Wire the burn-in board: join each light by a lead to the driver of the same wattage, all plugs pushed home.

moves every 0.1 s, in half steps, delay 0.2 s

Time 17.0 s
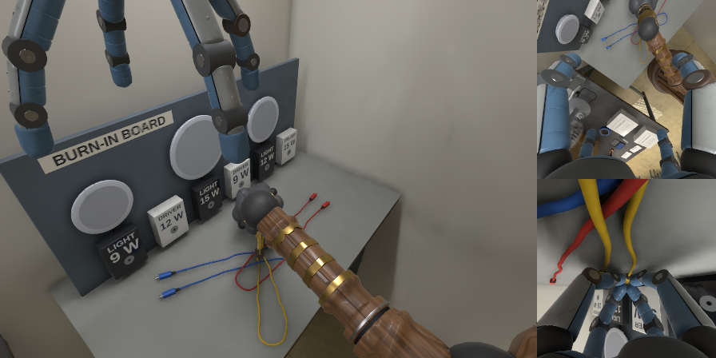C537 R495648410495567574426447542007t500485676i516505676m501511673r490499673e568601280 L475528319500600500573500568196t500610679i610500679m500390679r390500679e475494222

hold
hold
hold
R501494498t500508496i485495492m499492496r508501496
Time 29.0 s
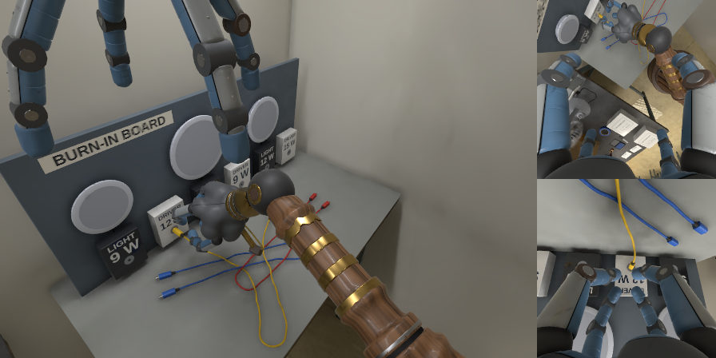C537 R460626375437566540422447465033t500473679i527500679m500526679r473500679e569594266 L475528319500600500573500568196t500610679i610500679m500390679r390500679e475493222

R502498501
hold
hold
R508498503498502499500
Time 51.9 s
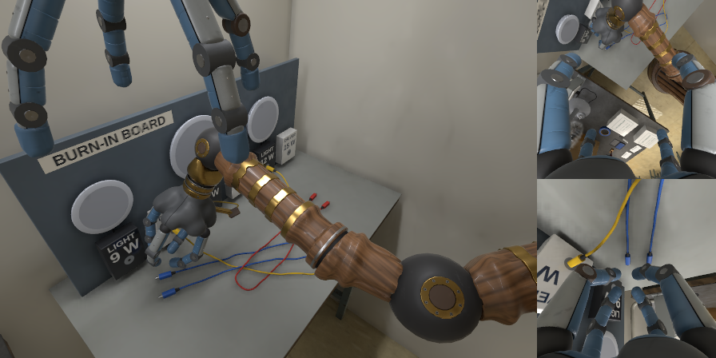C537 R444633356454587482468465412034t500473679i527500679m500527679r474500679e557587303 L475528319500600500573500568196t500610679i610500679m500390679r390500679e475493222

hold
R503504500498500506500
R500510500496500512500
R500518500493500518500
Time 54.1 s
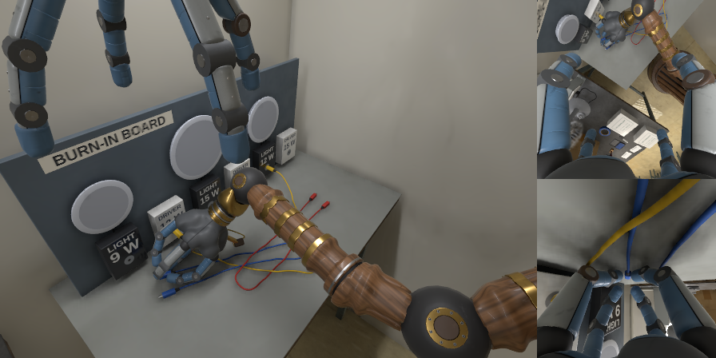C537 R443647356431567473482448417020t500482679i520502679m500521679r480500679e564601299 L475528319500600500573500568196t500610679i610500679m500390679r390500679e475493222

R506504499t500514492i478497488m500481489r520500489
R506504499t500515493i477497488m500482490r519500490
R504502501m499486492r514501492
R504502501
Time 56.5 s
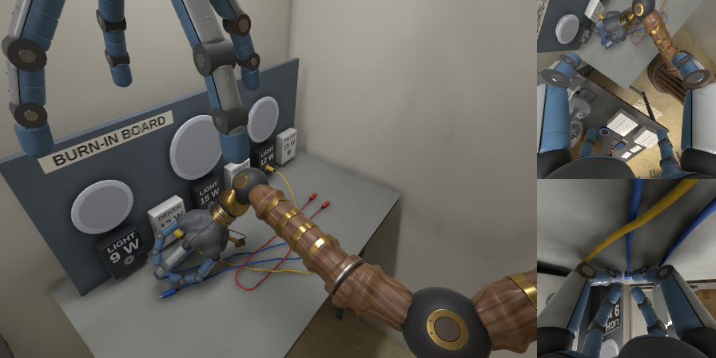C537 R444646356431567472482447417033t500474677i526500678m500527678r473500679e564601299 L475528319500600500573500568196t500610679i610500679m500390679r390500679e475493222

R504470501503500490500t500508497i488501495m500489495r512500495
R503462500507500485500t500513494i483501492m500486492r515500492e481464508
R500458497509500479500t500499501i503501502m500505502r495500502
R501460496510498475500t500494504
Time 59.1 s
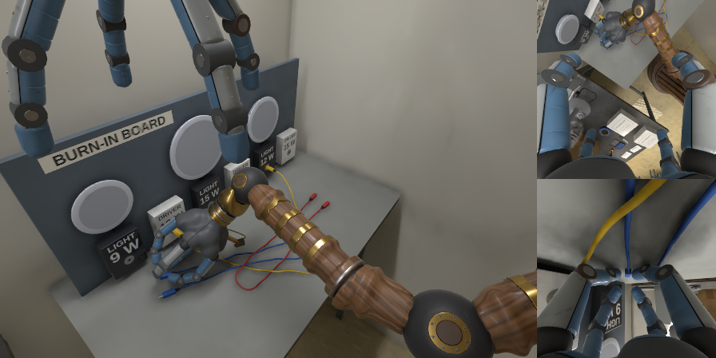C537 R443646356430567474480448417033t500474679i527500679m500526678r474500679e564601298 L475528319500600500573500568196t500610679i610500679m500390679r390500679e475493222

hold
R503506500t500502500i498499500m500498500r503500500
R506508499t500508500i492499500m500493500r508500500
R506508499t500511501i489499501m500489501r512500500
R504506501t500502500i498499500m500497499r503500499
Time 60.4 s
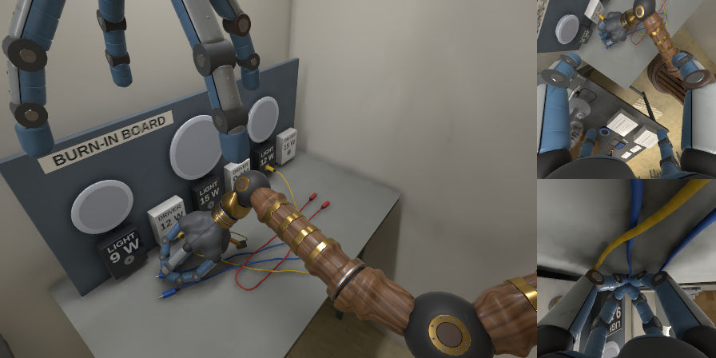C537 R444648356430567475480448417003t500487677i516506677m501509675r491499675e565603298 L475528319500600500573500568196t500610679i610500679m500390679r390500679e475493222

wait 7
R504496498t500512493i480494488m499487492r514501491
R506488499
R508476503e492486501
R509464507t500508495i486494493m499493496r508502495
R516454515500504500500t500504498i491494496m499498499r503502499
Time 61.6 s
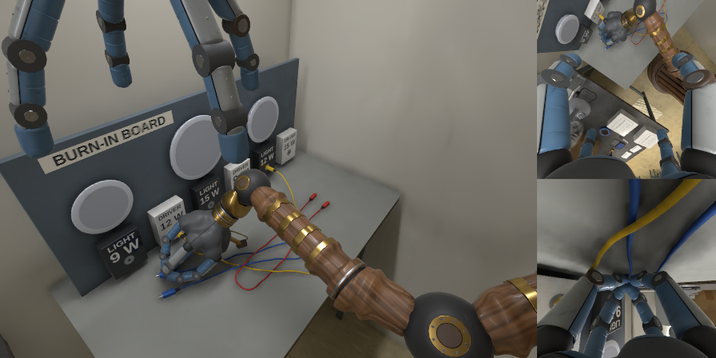C537 R445646357430567474480448417003t500487678i516506677m501509674r491498675e564602297 L475528319500600500573500568196t500610679i610500679m500390679r390500679e475494222

R524452527500508500500
R536454539500516500500t500506497i490494495m499496498r505501498e498494493
R549458551500522500500t500508495i487494493m499494496r508501495e500496487
R557462560500526500500t500506497i489494495m499496498r505501497e503500487
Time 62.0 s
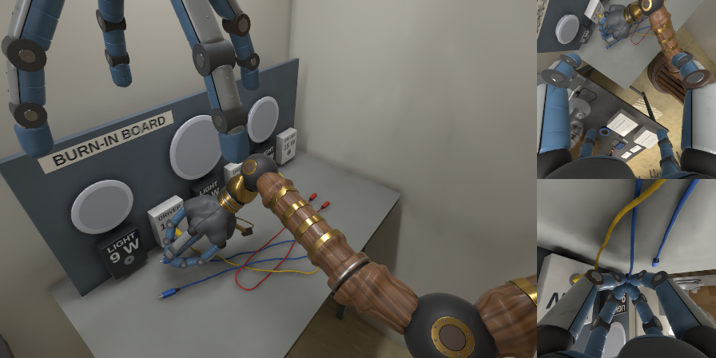C537 R450636362429567479474448419005t500485678i516506678m501510675r490499676e564600295 L475528319500600500573500568196t500610679i610500679m500390679r390500679e475493222

R562464570500530500500t500508495i487494493m499494496r507501495e503502490
R565466575500534500500t500509495i485494492m499492495r509501494e502502491
R567468574500534500500t500511494i483494490m500490494r511502493e501500493
R567474574500534500500t500512493i481494489m499488493r513502492e501500498
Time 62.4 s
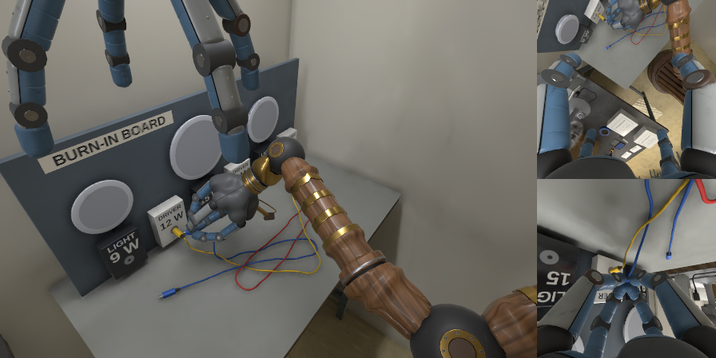C537 R462628378426567496457447427005t500486678i516506678m501510675r491498675e565601291 L475528319500600500573500568196t500610679i610500679m500390679r390500679e475493222

R567482576500534500500t500513492i480494487m499486491r515502490e502502501
R569494578500536500500r515502491e502506504
R569502578501536498500t500513492i480494488e503508505
R569508578501536498500e502508507
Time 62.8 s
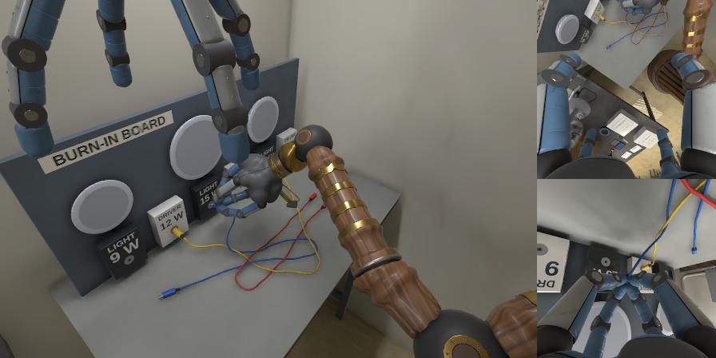C537 R477624395427566515440447440003t500486678i515506677m501509674r491498675e565602290 L475528319500600500573500568196t500610679i610500679m500390679r390500679e475494222

R567510576500536500500e501506508
R562508567500532500500e503506510
R552506557501526498500e501502511
R537504540501520498500t500511494i483494490m499490494r511502493e500502510
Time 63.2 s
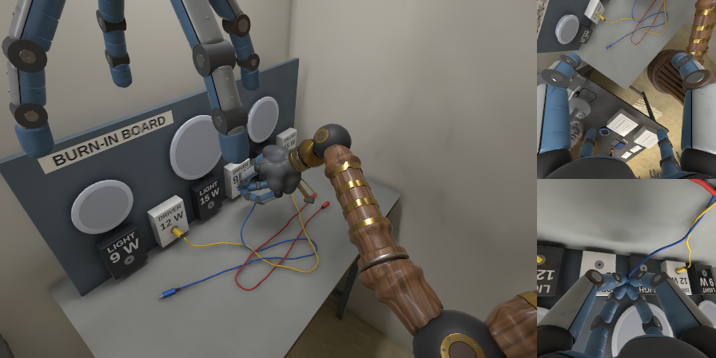C537 R491626412433567532427447458003t500486678i515506678m501509674r491498675e566603291 L475528319500600500573500568196t500610679i610500679m500390679r390500679e475493222

R524502524500512500500t500510494i485494491m499492495r509502494e498500506
R513500510500506500500t500508496i487494493m499494497r507502496
R505498504t500505497i492494496m499498499r503502498
hold
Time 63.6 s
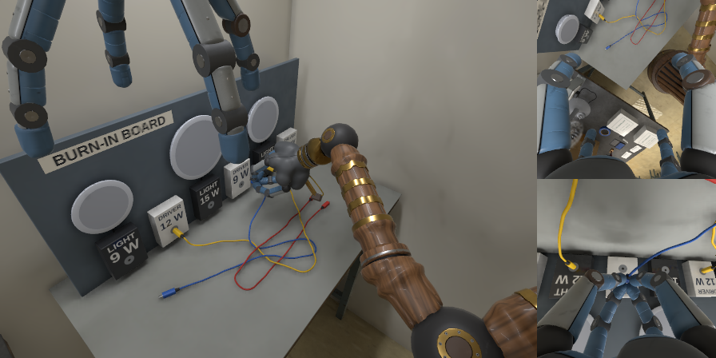C537 R496627418437567539423447465004t500486678i515506678m500509675r491498675e566603292 L475528319500600500573500568196t500610679i610500679m500390679r390500679e475494222

hold
hold
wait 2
R500504503
R496510505
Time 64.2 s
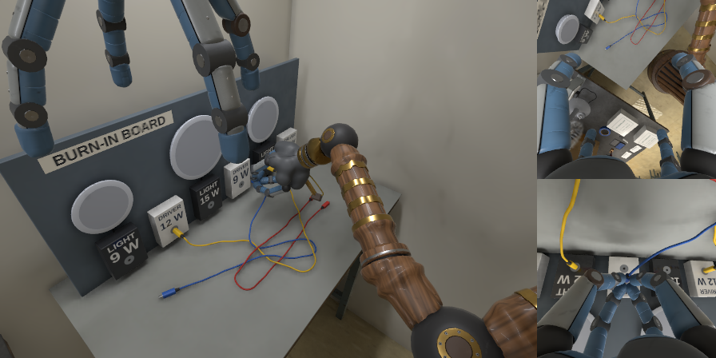C537 R496627418437567539422447466006t500485678i516506678m500510675r490498676e566603292 L475528319500600500573500568196t500610679i610500679m500390679r390500679e475493222

R491518508
R486524512
R485528516
R485528516503500500500
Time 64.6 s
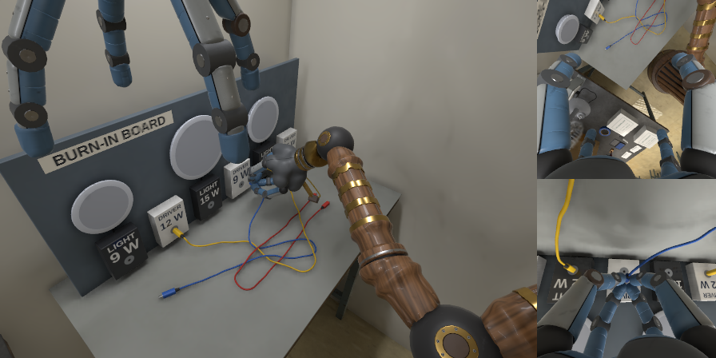C537 R494631420437567539422447466006t500485678i516506678m500510675r490498676e566604294 L475528319500600500573500568196t500610679i610500679m500390679r390500679e475494222

R487522513t500508496i489494494m500495497r507502496e498500516
R490514510t500509495i486494493m500493496r509502495
R492504507t500511494i484494491m500491494r511502493
R495500506t500506497i491494495m500497498r504502498
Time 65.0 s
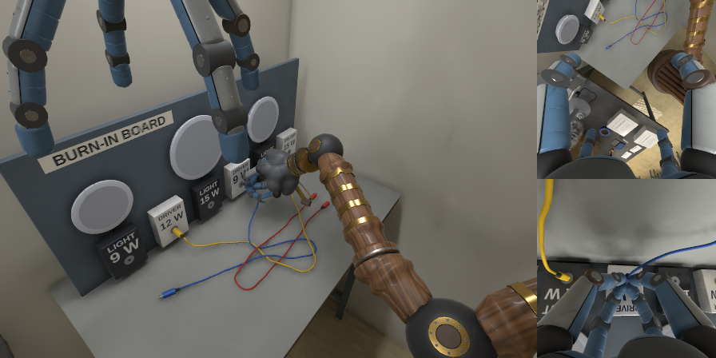C537 R490637423437567540422448465005t500485678i515506678m500510675r490498675e566605297 L475528319500600500573500568196t500610679i610500679m500390679r390500679e475494222

R496498505
R498498506
hold
R499498502t500508496i489495494m500495497r507501496
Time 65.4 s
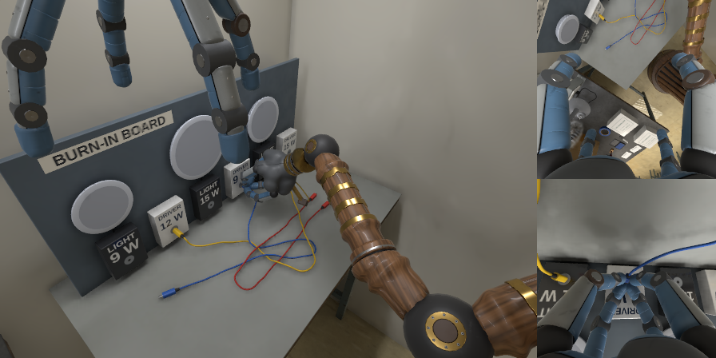C537 R489637425437567540422448465006t500485678i516505678m500510675r490499676e566605299 L475528319500600500573500568196t500610679i610500679m500390679r390500679e475494222

Rt500509495i486495493m500492496r509501495
R499498502t500511494i484495491m499490495r511502494
Rt500512493i482495490m499489493r512502492
Rt500513492i480495488m499487492r514502491
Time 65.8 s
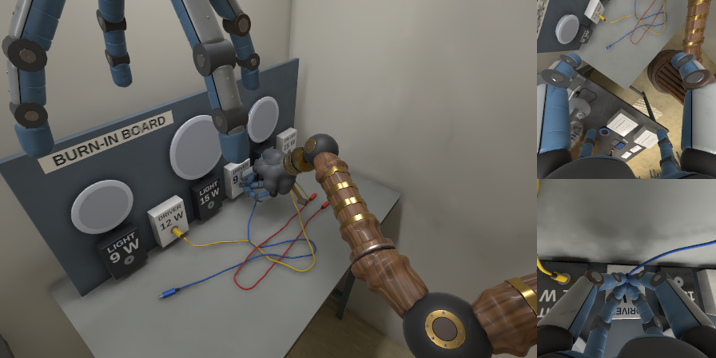C537 R489637425437567540422448465005t500485678i515505678m501510675r491498675e566605299 L475528319500600500573500568196t500610679i610500679m500390679r390500679e475494222

Rt500514492m499486491r515502490
Ri480495488
hold
hold
R499498502
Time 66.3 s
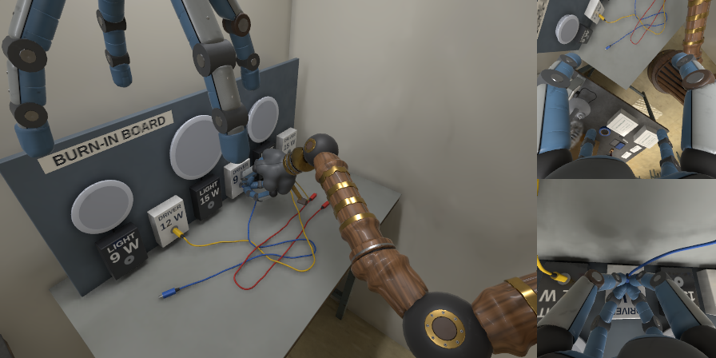C537 R489637425437567540422448465003t500486678i515505678m501509675r491498675e566605299 L475528319500600500573500568196t500610679i610500679m500390679r390500679e475494222

R498498503
hold
R498498503
R495498503
R495498503
hold
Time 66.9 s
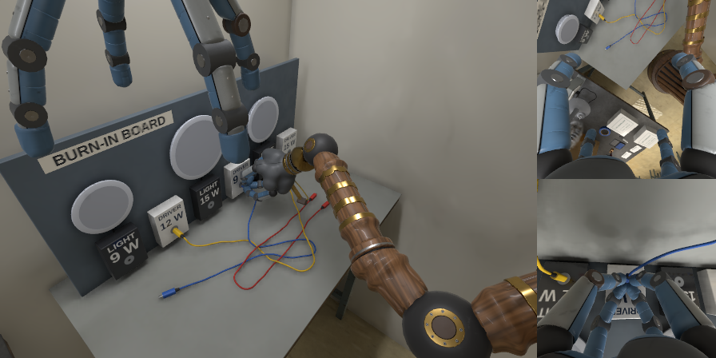C537 R488637425437567540422448465003t500486678i515505678m501509675r491498675e566604300 L475528319500600500573500568196t500610679i610500679m500390679r390500679e475494222

Ri480496488r514502491
Rt500508495i486496492m499493496r508502495
Rt500498499i499496498m499505501r495502501
Rt500491501i508496501m499514504r486502504
Rt500491501i509496501m500514504r486502503
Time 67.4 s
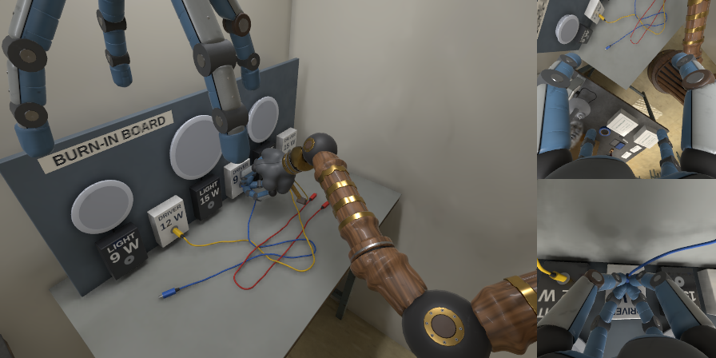C537 R488637425437567540422448465004t500485678i515505678m501509675r491498675e566604300 L475528319500600500573500568196t500610679i610500679m500390679r390500679e475494222

Rt500492501i509495502
R504496501t500497500i506496501
Ri502498500r494501502
Rt500501500i500499500r494501503
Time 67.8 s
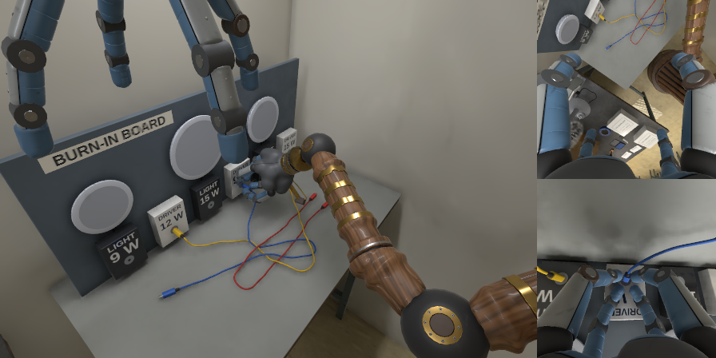C537 R487637425437567540422448465028t500475679i524500679m500523679r481499677e566604300 L475528319500600500573500568196t500610679i610500679m500390679r390500679e475494222

Ri499500500r493501503
R503498500i498500500
Rr492501504
R504496498
R508496496i498500500r492501504
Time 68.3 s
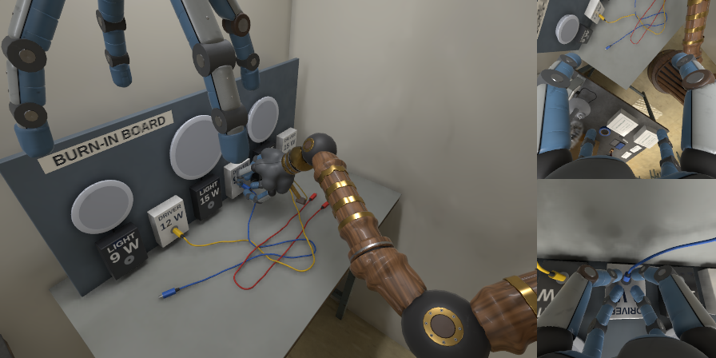C537 R488637425437567540422448465028t500476679i525500679m500524679r479500677e566604300 L475528319500600500573500568196t500610679i610500679m500390679r390500679e475494222

R509500495
R510506490i499500500r494501502
R512510489
R512510492r502500499
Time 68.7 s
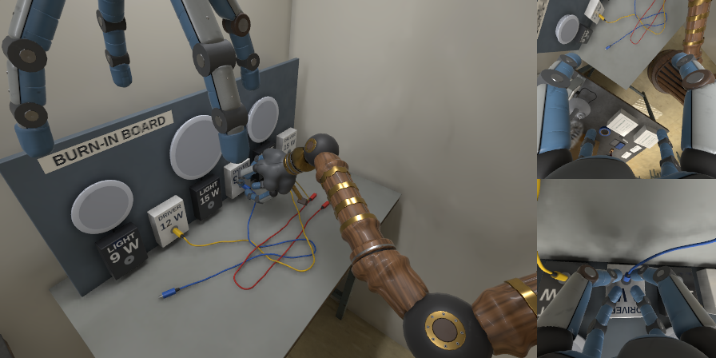C537 R489637424437567540422448465028t500476679i523500679m500524679r472500681e567606298 L475528319500600500573500568196t500610679i610500679m500390679r390500679e475494222

R509508495r505500498
R505504497
hold
hold
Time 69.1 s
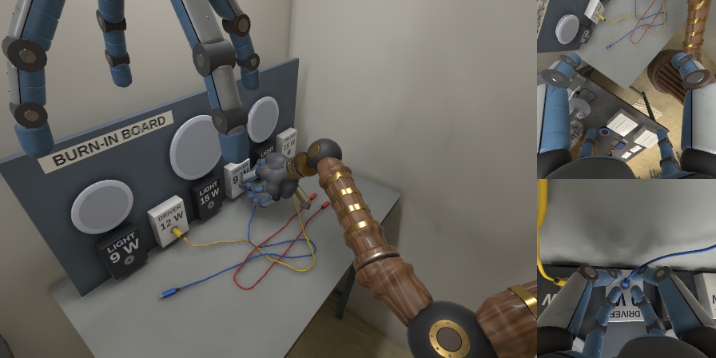C537 R491639423437567540422448465028t500476679i523500679m500524679r474501680e568607297 L475528319500600500573500568196t500610679i610500679m500390679r390500679e475494222

Rt500506500i494500500m500495500r506499500
Rt500510500
Rt500505500i494500500m500494500r506500500
Rt500505500i494500499m500494500r507500499
Rt500501499i498500499m500497499r504500499
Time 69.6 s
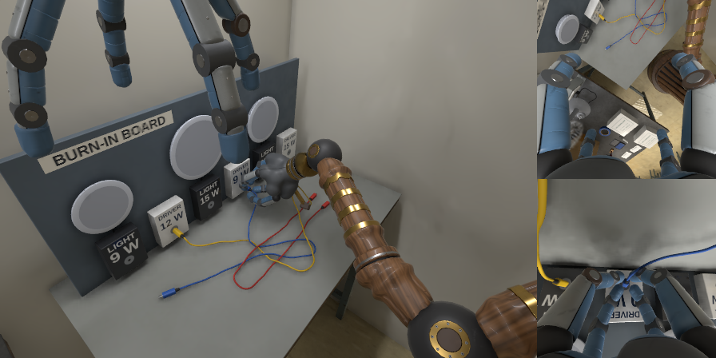C537 R491639423437567540422448465016t500484679i518500680m500519679r480500680e568607297 L475528319500600500573500568196t500610679i610500679m500390679r390500679e475494222

Rt500505497i493500496m500494496r507500496
Rt500510495i486500493m500488493r513500493
Rt500513493i481500489m500483490r518500489
Rt500514493i479499488m500482490r520500488
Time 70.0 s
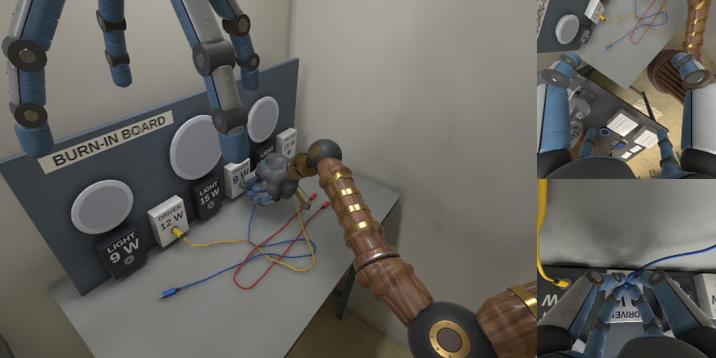C537 R491639423437567540422448465007t500487678i515501678m500513677r485500678e568607297 L475528319500600500573500568196t500610679i610500679m500390679r390500679e475494222

Ri479499487
Ri480499488m500484490
R499500502t500511493i481499489m500485491r516500490
R496498505t500510494i483498490m500487492r515500491e490486510
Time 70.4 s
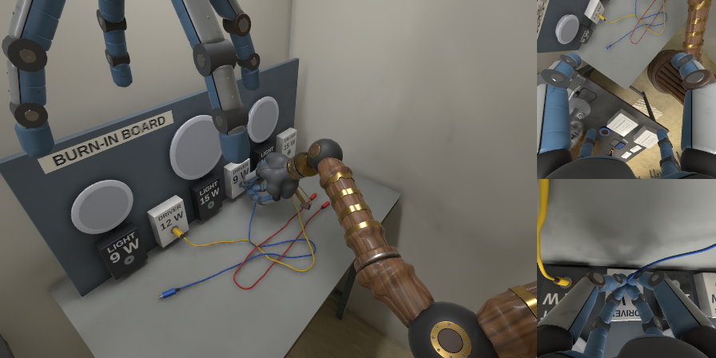C537 R491638423437566540422448465004t500488678i514502678m500512677r487500677e568607297 L475528319500600500573500568196t500610679i610500679m500390679r390500679e475494222

R494498508t500509494i484498491m500488493r513500492
R491498508t500509495i485498492m500489494r512501493
R487500510m500490494
R486500512i485499491m500490494
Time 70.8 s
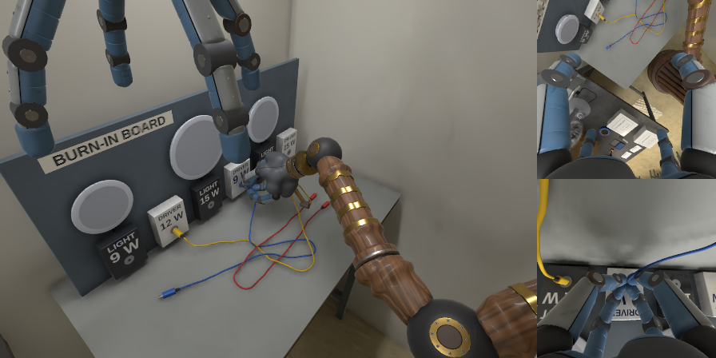C537 R490638423437567540422448465004t500487678i514501678m500511676r488499677e567606297 L475528319500600500573500568196t500610679i610500679m500390679r390500679e475494222

R486502514
R488502511
hold
hold
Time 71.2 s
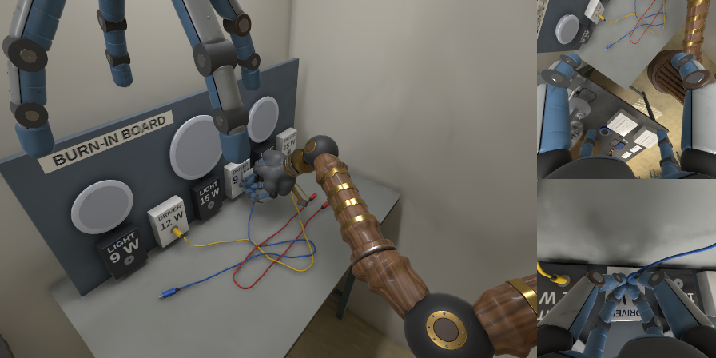C537 R489638424437567540422448465003t500487678i515501678m502510675r491498675e566605299 L475528319500600500573500568196t500610679i610500679m500390679r390500679e475494222

hold
R495500503t500508495i486499492m498493496r507502496
R500500500t500503498i493499496m498499500r501502500
R501502498t500493500i505499500m498511503r489502503
R503500500t500495501i503499501m498508504r492502504
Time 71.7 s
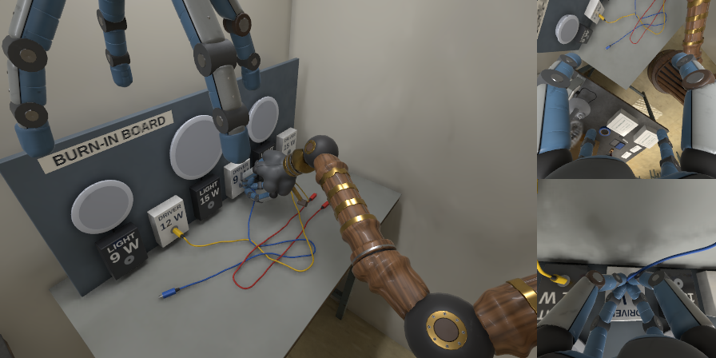C537 R489638424437567540422448465004t500487678i515501678m502510675r490498675e566605299 L475528319500600500573500568196t500610679i610500679m500390679r390500679e475494222

R503496500t500490501i509498501m499514504r486502503
R507492498t500490501i511499501m500511502r489501502
R509488495t500493500i508499500m500508500r492500500
R511482493i504500500r496500500
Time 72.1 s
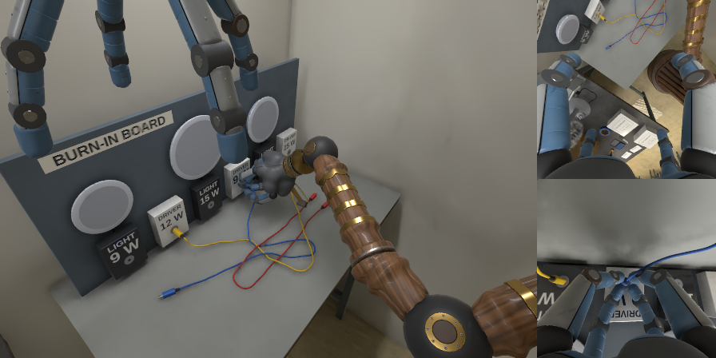C537 R489638424437567540422448465024t500478679i521500679m500521679r479500679e566606298 L475528319500600500573500568196t500610679i610500679m500390679r390500679e475494222

R512472492e494488495
R514464486e490482490
R512462472
R508462458
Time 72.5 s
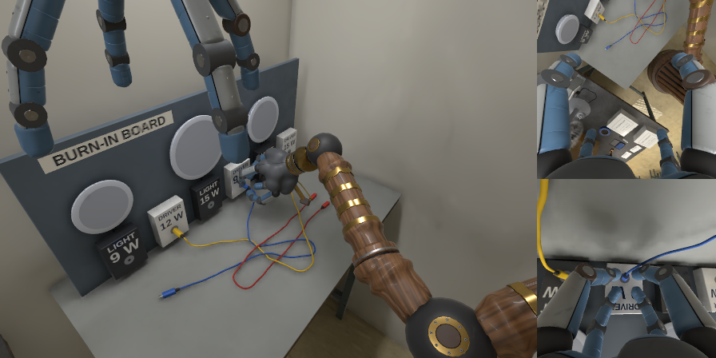C537 R491633422437567540422448465034t500473679i526500679m500527679r473500679e566604296 L475528319500600500573500568196t500610679i610500679m500390679r390500679e475494222

R506470461
R504480470
R504490485
R502496494
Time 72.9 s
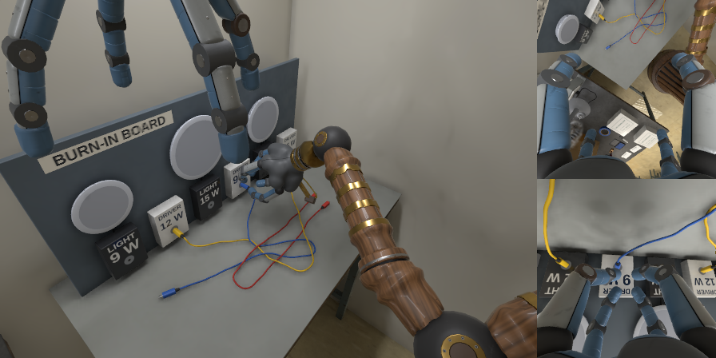C537 R492626414437567540422448465034t500473679i526500679m500527679r473500679e566603289 L475528319500600500573500568196t500610679i610500679m500390679r390500679e475494222

hold
hold
R498496493498496499500
R491496483498492499500
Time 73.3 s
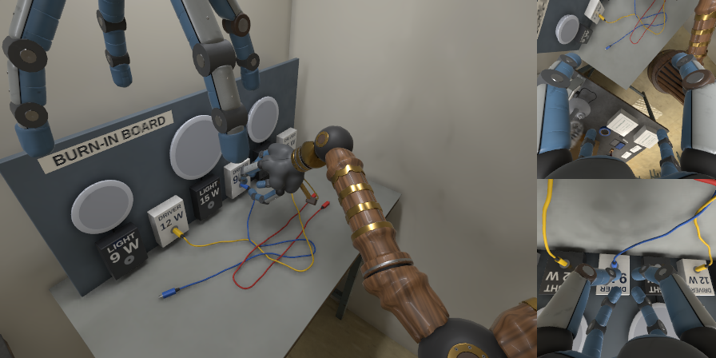C537 R492626413437567540422448465034t500473679i526500679m500527679r473500679e567603288 L475528319500600500573500568196t500610679i610500679m500390679r390500679e475494222

R481496467497486498500e494488501
R472496452497478495500e492484501
R463492437496472492500e490484503
R456492429495468491500e489484504
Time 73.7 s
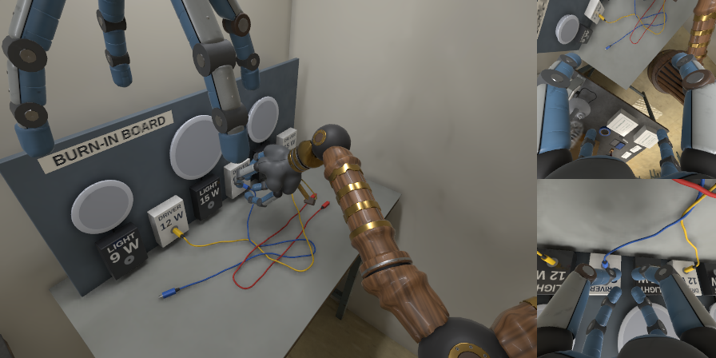C537 R488625406435569532425449458034t500473679i526500679m500527679r473500679e566601288 L475528319500600500573500568196t500610679i610500679m500390679r390500679e475493222

R453490424495466491500e488480506
R455492425497466490500e489482507
R455494425497464490500e489482507
R455498425497464490500e488482511
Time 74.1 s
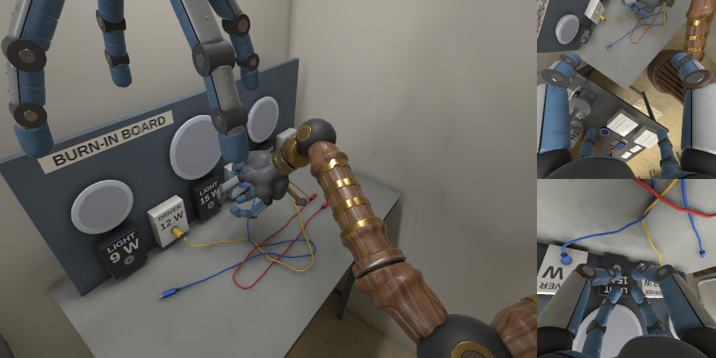C537 R477624389435575514434453441034t500473679i526500679m500527679r473500679e564598287 L475528319500600500573500568196t500610679i610500679m500390679r390500679e475493222

R453504424497466490500e490484510
R453510424499466492500e491486511
R453516424500466490500e492488514
R453518424500466490500e490486515
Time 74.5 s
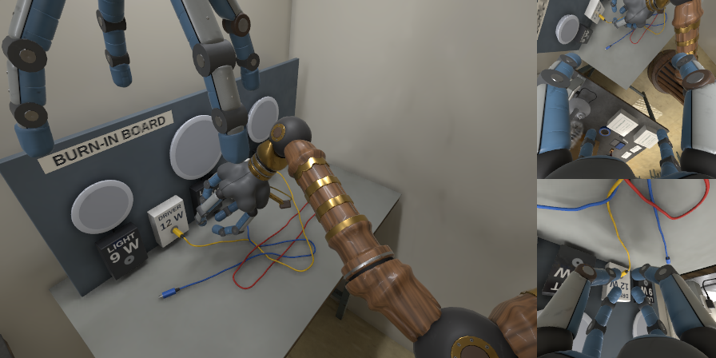C537 R466625372440580497448458426034t500473679i526500679m500527679r473500679e562595288 L475528319500600500573500568196t500610679i610500679m500390679r390500679e475493222

R453520424502466491500e489484517
R453518427502468491500e488480518
R460514435501470493500
R468512444501474496500
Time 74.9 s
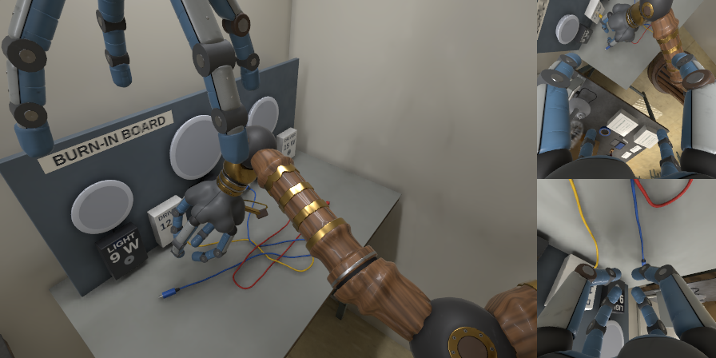C537 R455631355449585484465463414034t500473679i526500679m500527679r473500679e560591291 L475528319500600500573500568196t500610679i610500679m500390679r390500679e475493222

R480508461502484497500
R489504476501490498500
R496500489
hold
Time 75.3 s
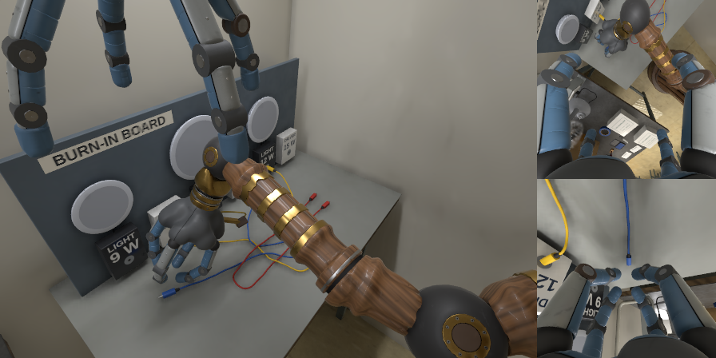C537 R450633345456587478476465409034t500473679i526500679m500527679r473500679e559590293 L475528319500600500573500568196t500610679i610500679m500390679r390500679e475493222

hold
hold
hold
R501502498498500506500
R501510498495500509500
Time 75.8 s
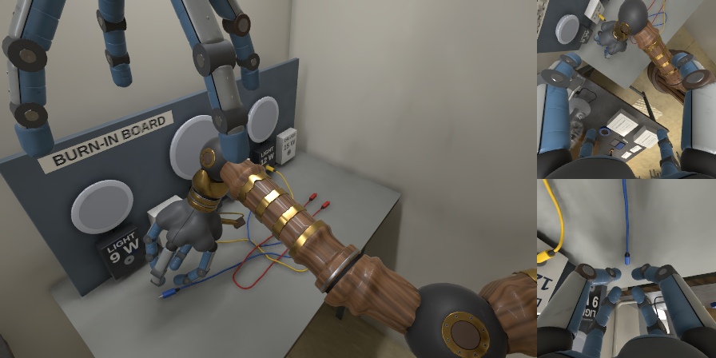C537 R449633345455587478477465409034t500473679i526500679m500527679r473500679e559590293 L475528319500600500573500568196t500610679i610500679m500390679r390500679e475493222

R500520500492498517500
R500526500487498526500e511524496
R502532501486500527500
R500530500487500526500
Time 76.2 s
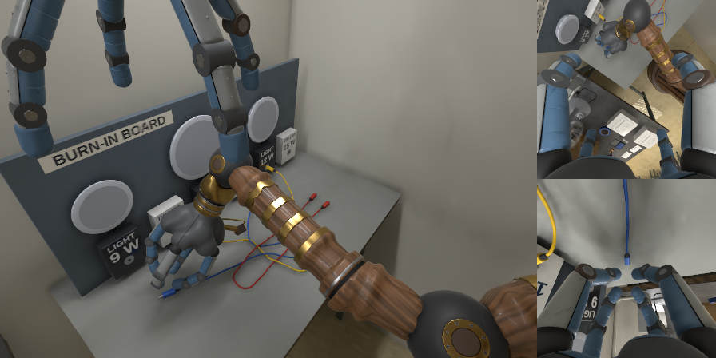C537 R448637344445579472483456412034t500473679i526500679m500527679r473500679e561594291 L475528319500600500573500568196t500610679i610500679m500390679r390500679e475493222

R501528498489500520500
R501524498494500513500
R503520500497500508500
R503514500
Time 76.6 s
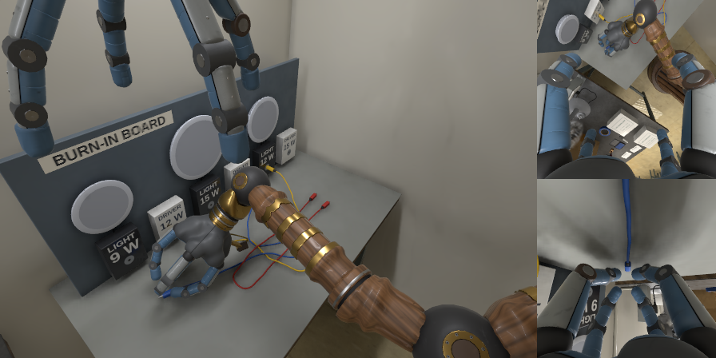C537 R448643344435568466490448415034t500473679i526500679m500527679r473500679e564600291 L475528319500600500573500568196t500610679i610500679m500390679r390500679e475493222

R503508500
R503506500
hold
hold
